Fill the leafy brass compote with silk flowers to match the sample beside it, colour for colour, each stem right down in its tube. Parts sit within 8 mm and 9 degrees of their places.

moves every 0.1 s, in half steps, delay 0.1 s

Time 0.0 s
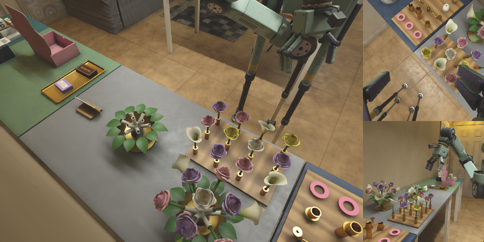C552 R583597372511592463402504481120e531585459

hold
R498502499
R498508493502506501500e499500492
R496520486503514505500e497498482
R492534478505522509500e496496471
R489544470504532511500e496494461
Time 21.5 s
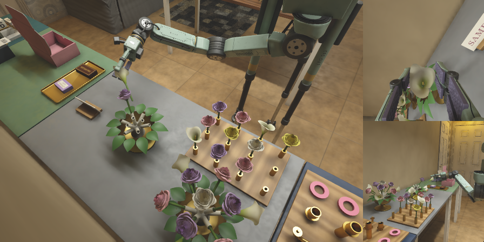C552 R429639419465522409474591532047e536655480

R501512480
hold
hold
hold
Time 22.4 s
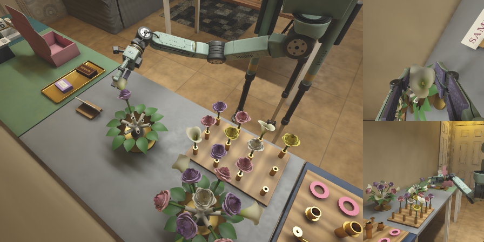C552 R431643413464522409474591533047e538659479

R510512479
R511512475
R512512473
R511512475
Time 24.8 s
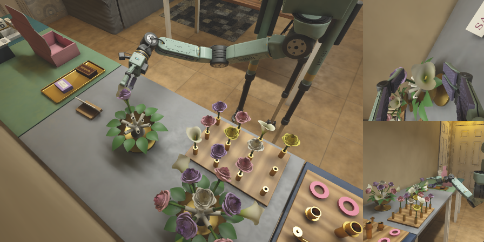C552 R439645412464523409473590534076e543665483

R580466554513492513500
R596464526520488519500
R601466501525486523500
R603466482528484526500
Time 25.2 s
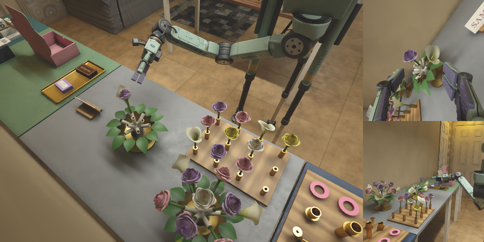C552 R457638419466530411460581543076e552668492

R600470471526482525500e517504517
R600472464528482526500e510506506
R599476460528484526500e503508497
R597478456528484526500e498502499
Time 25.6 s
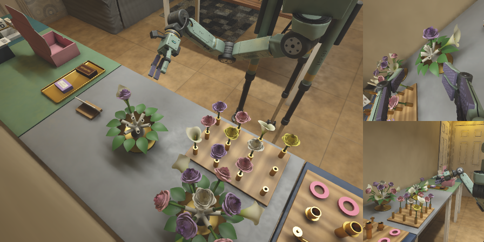C552 R478632413469541414441563552076e555670494

R596480450528482526500e495490503
R595482446527482527500e491478508
R593486445525484526500
R592490444526484525500
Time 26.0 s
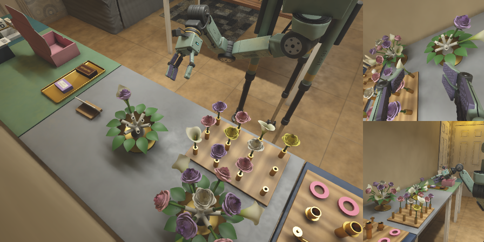C552 R498628402469552420425539554076e553666496

R588494441526484525500e476448514
R585504436526484525500
R583516432526484525500
R568532431523486522500
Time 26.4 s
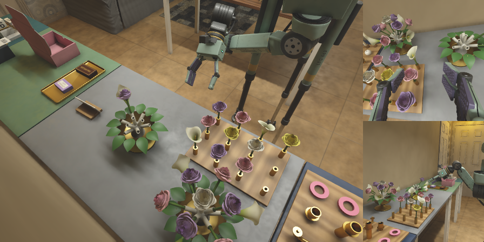C552 R516629389467561428415514551076e547656496

R550552435519488518500
R531558445513492513500
R511548465505496507500
R501530483502498501500
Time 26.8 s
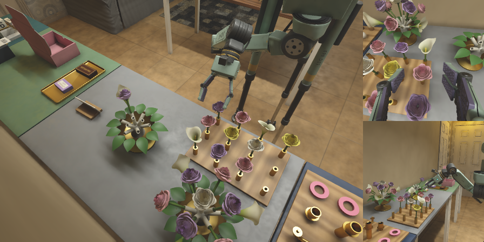C552 R523640378464564432411500546076e543656490

R498514493
hold
R500500500
hold
R500504500
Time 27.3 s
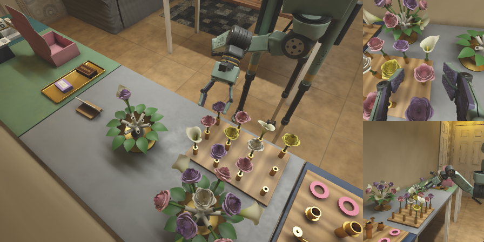C552 R523641377465564432411500546076e543657490

R497510497
R496522492
R492534485
R490542478
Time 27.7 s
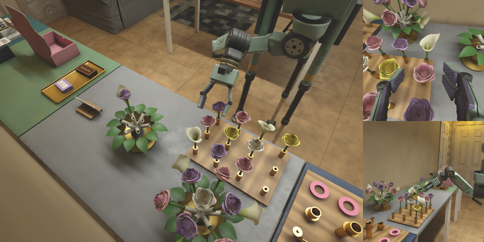C552 R522646375465564432411500546076e544660489

R488544474
R488538477
R490524484
R495512491
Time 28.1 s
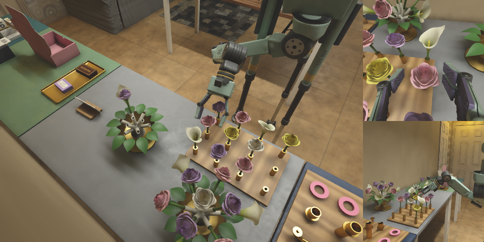C552 R519653371465564432411500546076e545665487

hold
hold
R500500500500500500467
hold
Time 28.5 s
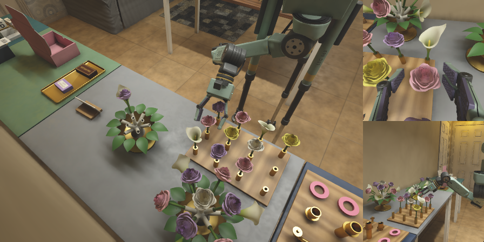C552 R519654370465564432411500546075e545665486

hold
hold
hold
hold
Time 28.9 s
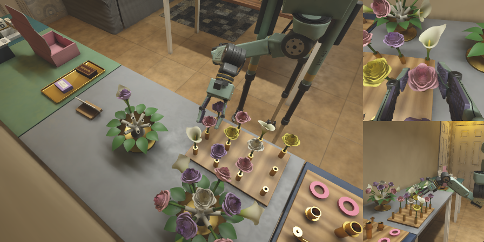C552 R519654370465564432411500546053e545665486

hold
hold
R500498500
R500484500
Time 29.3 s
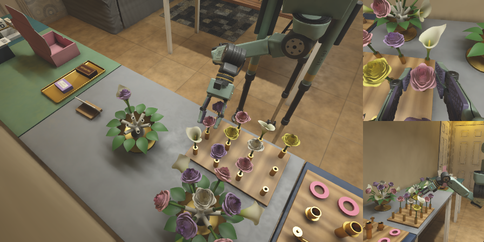C552 R519654370465564432411500546046e545665486

R500464500
R500436500
R494410498502500501500
R480402486512498505500
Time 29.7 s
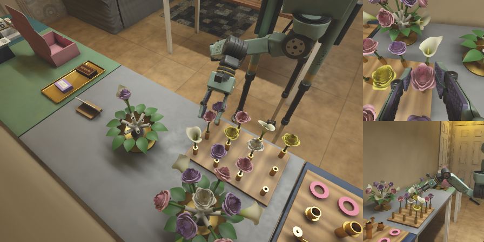C552 R519642370465565432411500546045e538656484

R463404472521498510500
R449426458528498513500
R440442450532498514500
R431458445535498514500
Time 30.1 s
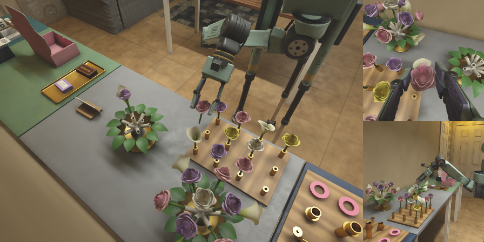C552 R509625362460574445411484543045e526629471

R425468443537498515500
R423480443536500517500
R419488440536500517500
R418502442536498517500
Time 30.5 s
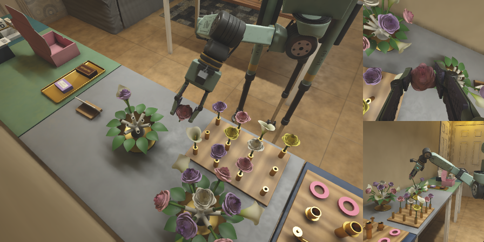C552 R493619350453581465413465535045e522610452

R418512442537498518500
R417524444537498518500
R420534449536498517500
R423552461534498515500
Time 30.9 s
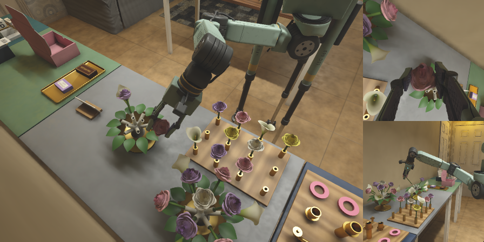C552 R477623337445582486417448522045e525601431

R435564475528498513500
R455560491518500510500
R474546507
R487526510
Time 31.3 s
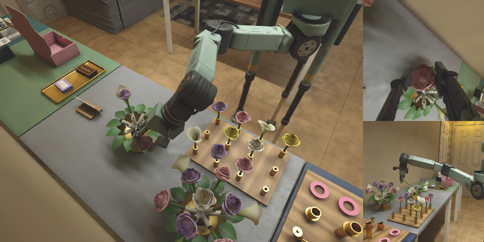C552 R467634335440580498421440514045e526603422

hold
R500504500
hold
hold
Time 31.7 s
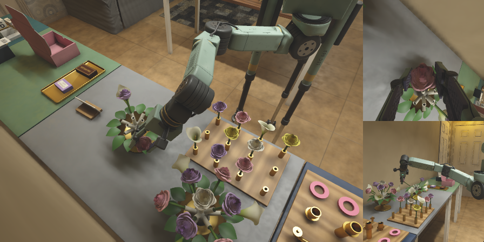C552 R466635335439579498421440514045e526604422

hold
R498508509
R494514516
R492516519
R493514518
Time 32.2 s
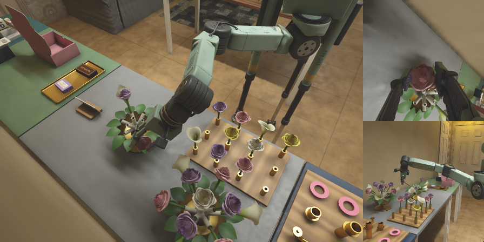C552 R466637337439579498421440514045e525605425

R493514518
R492514519
R490516521
R489518522
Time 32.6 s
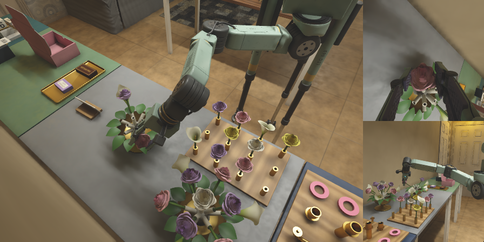C552 R464640341439579498421440514045e524607429

R491518524
R492518522
R493514518
R494508510
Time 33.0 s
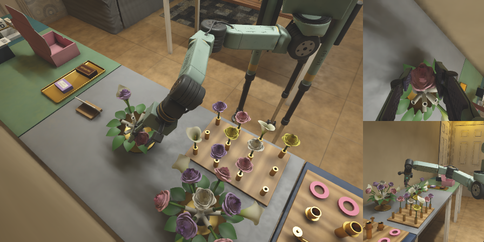C552 R462644346439579498421440514045e523608434

R496504505
R497502503500502500500
hold
hold
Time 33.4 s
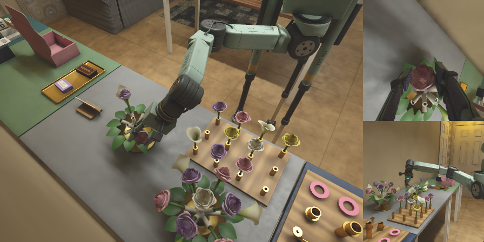C552 R462644346439579498421440514045e523609434

R500502503500500500527
hold
R499502502
hold
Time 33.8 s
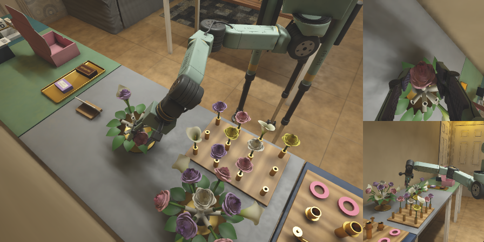C552 R462644347439579498421440514056e523609435

hold
hold
R503498500
R510486498
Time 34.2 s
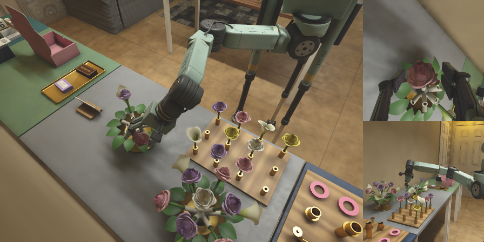C552 R462644347439579498421440514072e523609435

R524470496
R544448498498500499500e503480503
R562432500496502499500
R581432497485504496500
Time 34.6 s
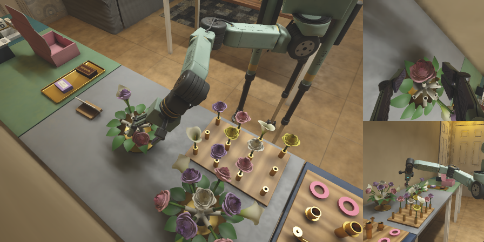C552 R468637346439579497421440515072e523605436

R593442495475504492500
R604458494468506489500
R607474490465506486500
R612486487463508485500e494530523
